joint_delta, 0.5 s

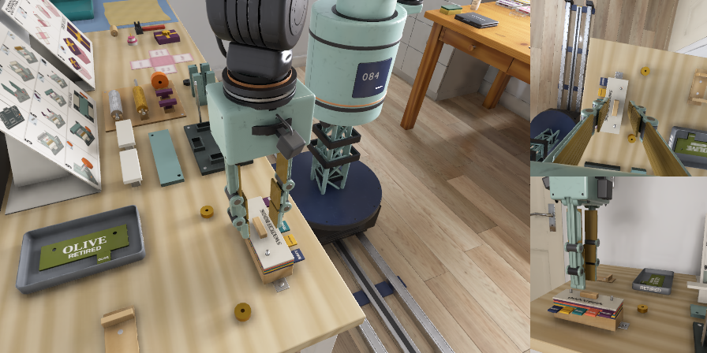R joints 46 46 103 0 31 -46, 577 -557 107, 0 0 -100, 2 -100 0, 47. Torso joints 157. Camera 933 -697 552, -68 28 -68, 38 93 1

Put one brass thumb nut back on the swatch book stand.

R486564332498604410491
